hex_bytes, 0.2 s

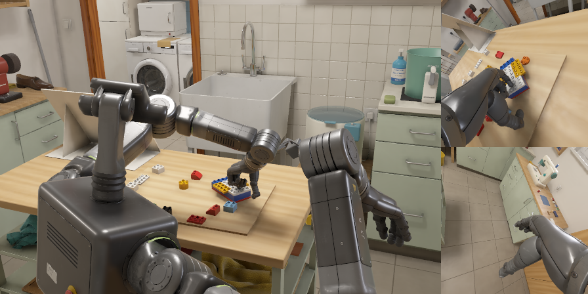R 234 456 686, 0 100 0, 87 0 49, 96, tips 15 -12 123, 21 106 124, 4 106 125, -13 107 122, -28 104 102. L 61 643 1259, -1 100 4, 56 4 -83, 38, tips 15 -10 114, 15 -82 116, 6 -43 74, -10 -40 66, -21 -39 60. Base. Camera 687, -1 36 93, 100 3 0

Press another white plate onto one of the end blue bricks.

80581280680080080000080080080080080080080080080080080080080080080080D7FD7868008008009788008008008067EF804800800800800800800800800800800800800
